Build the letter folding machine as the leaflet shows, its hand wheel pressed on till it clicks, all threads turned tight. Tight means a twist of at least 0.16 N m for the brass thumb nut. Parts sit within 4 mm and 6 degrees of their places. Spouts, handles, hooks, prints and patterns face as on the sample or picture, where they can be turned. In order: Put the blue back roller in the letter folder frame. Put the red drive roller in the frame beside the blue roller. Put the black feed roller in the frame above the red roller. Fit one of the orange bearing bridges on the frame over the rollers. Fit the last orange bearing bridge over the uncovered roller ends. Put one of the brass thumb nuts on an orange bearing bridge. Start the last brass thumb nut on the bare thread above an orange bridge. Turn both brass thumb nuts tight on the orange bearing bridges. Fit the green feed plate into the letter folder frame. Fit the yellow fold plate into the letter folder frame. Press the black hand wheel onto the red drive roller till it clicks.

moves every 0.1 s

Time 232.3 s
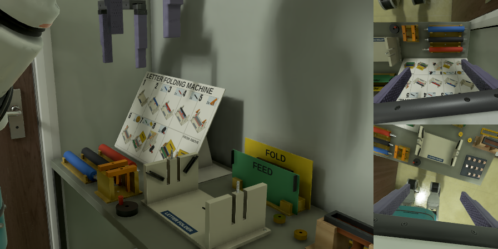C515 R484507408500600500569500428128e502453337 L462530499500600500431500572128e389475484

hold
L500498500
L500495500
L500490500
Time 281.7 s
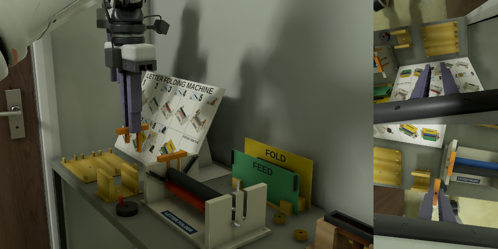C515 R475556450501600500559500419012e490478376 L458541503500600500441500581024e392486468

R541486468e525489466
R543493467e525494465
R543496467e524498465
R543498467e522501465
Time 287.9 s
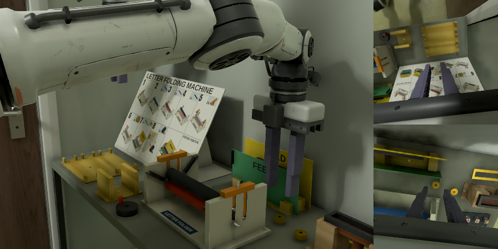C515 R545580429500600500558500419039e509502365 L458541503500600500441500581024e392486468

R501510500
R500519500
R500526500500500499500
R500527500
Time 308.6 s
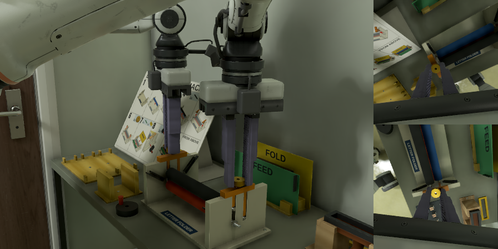C515 R523570413500600500597500523021e514483341 L493569455500600500528500404021e418503450

L499502499500500500500
hold
hold
R500500500500488500500 L500499501500487500500
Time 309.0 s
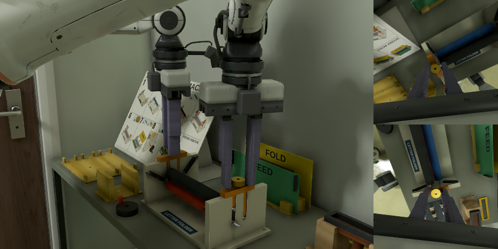C515 R523570413500600500597500523031e514483341 L492570454500600500528500404031e417503450

R500500500500467500500 L501499501500466500500e500496498
R501500500500454500500 L501500500500452500500
R500499500500450500500 L500500500500447500500
R500500500500449500500 L499500500500446500500e500497500
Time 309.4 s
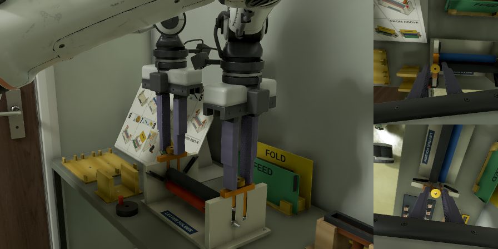C515 R523570413500600500566500575031e515486340 L493570454500600500580500440031e417502450

R500500500500449500500 L500500500500446500500
R500500500500449500500 L500500500500446500500
R500500500500449500500 L500500500500446500500e500497499
R500500501500449500500 L500500500500447500500
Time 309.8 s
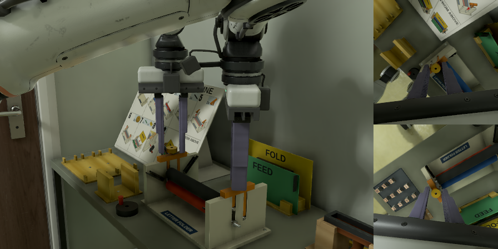C515 R523570413500600500495500600031e516489339 L492570455500600500598500517031e417501449

R500500500500449500500 L500499500500447500500
R501500500500449500500 L500500500499446500500
R500500500500449500500 L500500500500446500500e500495498
R500500500500449500500 L500501500500446500500
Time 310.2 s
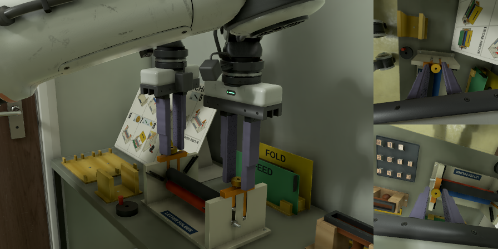C515 R523570413500600500426500568031e517492339 L493570455500600500555500583031e418500449

R500500500500449500500e501503499 L500500500500447500500
R500500500500449500500 L500500501499447500500
R500499500500449500500 L500499500500446500500
R500500500500449500500 L500500500500446500500e501496498
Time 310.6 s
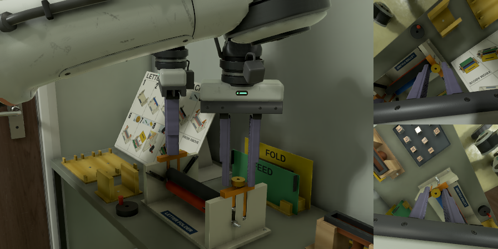C515 R523570413501600500400501497031e518494338 L493570455500600500477500597031e418500449

R500500500500449500500 L500500500500447500500
R500500500500449500500e501503500 L500500501500446500500
R500500500500449500500 L500500500500446500500
R500500500500449500500 L500500500500447500500
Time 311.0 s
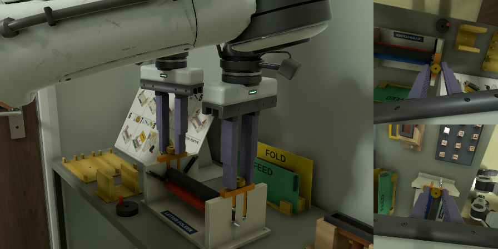C515 R523570413500600500431501428031e518495338 L493569455500600500414500550031e418498448

R500500500499449500500 L500500499499447500500e499497499
R500500500499449500500 L500500499499446500500
R500500500500449500500e500501500 L500500500500446500500
R500500500500449500500 L500500500500446500500
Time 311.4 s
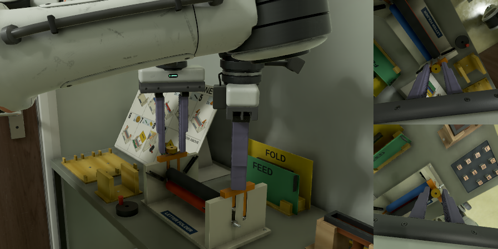C515 R523570413500600500501500400031e519497338 L493570455500600500404500472031e418498447

R500499500500449500500 L500500500500447500500e499496499
R500500500500461500500 L500500500500459500500
R501501500500482500500 L500500500500480500500
hold
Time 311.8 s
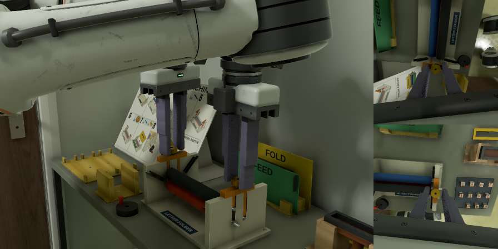C515 R523570413500600500552500415031e519498338 L493570454500600500434500424031e418496447

R500499500500500500500
R499499500500500500482 L500500500500501500482
hold
L500500500500500500500
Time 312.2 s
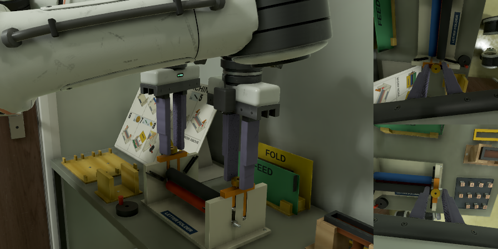C515 R523570413500600500553500415031e519498338 L493569455500600500435500424023e418496447

hold
hold
hold
R500500500500512500500 L500500500500512500500
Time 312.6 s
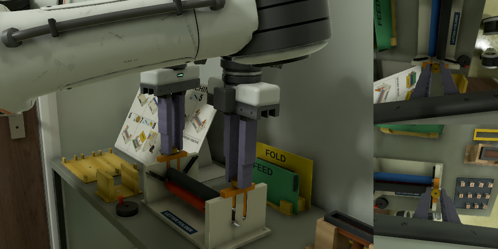C515 R523570413500600500553500415023e519498338 L493569455500600500435500424022e418496447

R500500500500532500500 L500500500500534500500
R500501500500546500500 L500500500500549500500e499500500
R500501500500551500500 L500500500500553500500
R500501500500552500500e499495501 L501500500501553500500
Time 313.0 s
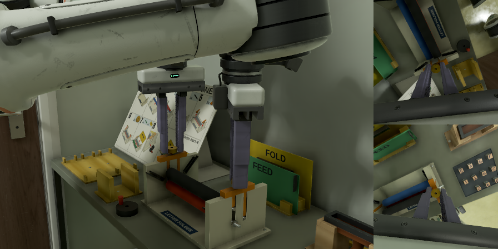C515 R523570413500600500495500400023e519497338 L493570455500600500403500477022e418497447

R500501500500551500500 L501500500500554499500
R500501500500551500500 L501500500500554499500
R500501500500552500500 L501500500500554500500
R500501500500552500500e498494501 L501500500500554500500e500501500
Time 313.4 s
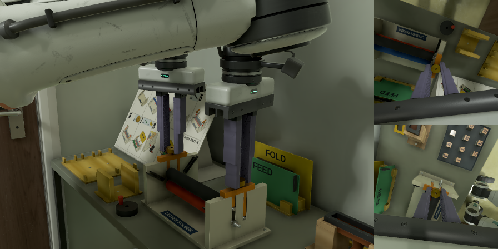C515 R523570413500600500426500433023e518496338 L492570455500600500417500556022e418499448

R500501500500551500500 L501500500500554499500
R500501501500551500500 L501500500500554500500
R500501501500551500500 L501500500500554500500e500502500
R500501500500552500500 L501500500500554499500
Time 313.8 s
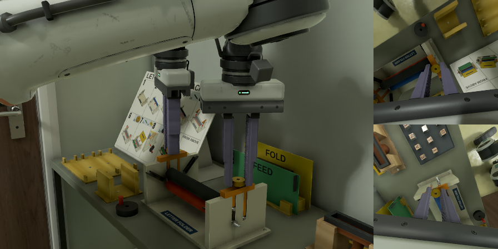C515 R523570413500600500400500504023e518493338 L492570455500600500484500599022e418500449

R500501500500552500500e498493500 L501500500500553500500
R500501500500551500500 L501500500500553500500
R501501501500551500500 L501500500500554499500e500500502
R501501501500552500500 L501500500500554500500
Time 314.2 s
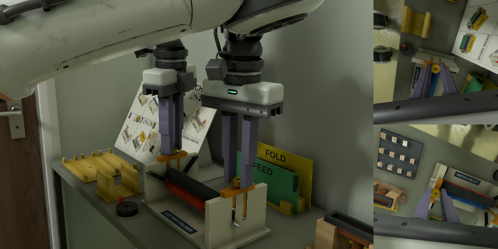C515 R523570413500600500432500573023e517491339 L492570455500600500561500580022e418501449

R501501500500552500500 L501500500500554500500
R501501500500551500500 L501500500500554500500
R501501500500551500500e498492501 L501500500500554500500e499501500
R501501500500552500500 L501500500500554500500
